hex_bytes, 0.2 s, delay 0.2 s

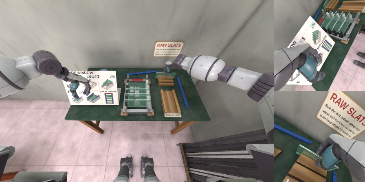R 297 645 686, 0 100 1, 1 -1 100, 16, tips 22 40 153, 33 77 155, 9 76 154. L -365 503 331, -20 91 -37, -44 -42 -79, 40, tips 21 -28 153, 34 -88 154, 9 -88 154. Base. Head 0 54. Camera 728, 0 81 58, 100 0 0

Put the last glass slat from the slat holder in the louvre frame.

800800800800800800DD5800800800800800800800800800800800800800800800A8A800800800800800800800800800800800800800800
